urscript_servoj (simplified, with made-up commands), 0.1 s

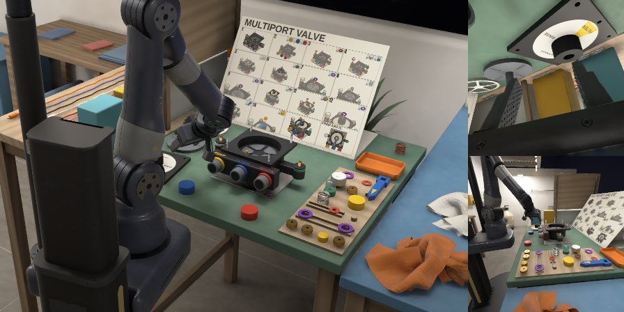R joints 28 14 126 61 53 52, 375 10 110, 41 58 -71, -82 57 -1, 61. Torso joints 479. Base. Camera -967 -559 870, 84 27 -48, 32 -95 4
servoj([0.4888, 0.2465, 2.1925, 1.0622, 0.9304, 0.9157])
rq_move(114)
set_torso([0.479])
set_base([0.000, 0.000, 0.0000])

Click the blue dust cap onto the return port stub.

servoj([0.4893, 0.2453, 2.1925, 1.0604, 0.9309, 0.9162])
set_base([-0.005, -0.004, 0.0000])
